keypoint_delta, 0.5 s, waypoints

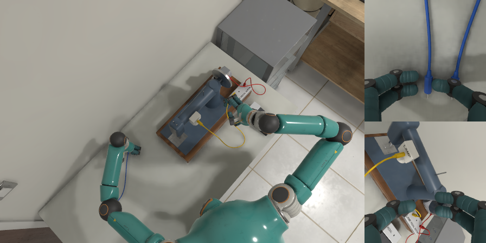R 124 1167 432, -54 68 51, -21 -69 70, 27, tips 0 -23 129, 12 22 130, -12 22 130. L -355 1489 327, 0 100 0, -98 0 18, 18, tips 0 18 128, 12 -17 129, -12 -18 129. Base. Camera 2295, -5 95 31, 100 6 0

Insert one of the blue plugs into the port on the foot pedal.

R500500500501504497499498503t500500500i500501500m500501500 L510503498495501501504501499t500502502i500498501m500498501 B500500500
